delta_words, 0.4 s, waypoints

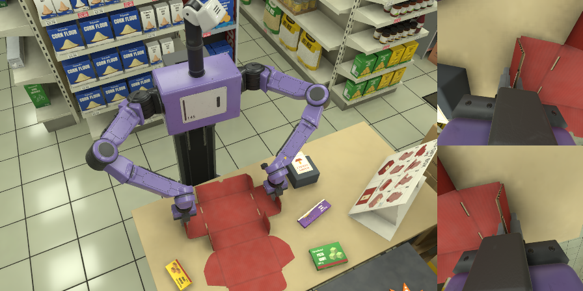R -166 1350 700, -8 100 -2, -95 -9 -29, 7. L 232 1350 822, 8 100 3, -95 8 -30, 7. Base. Camera 2181, -1 77 64, 100 1 0

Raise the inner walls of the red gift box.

R right 30 up 40 away 10 tipnear 3 tipleft 11 close 7 L left 30 up 40 near 10 tipaway 3 tipright 11 close 7 B500500500
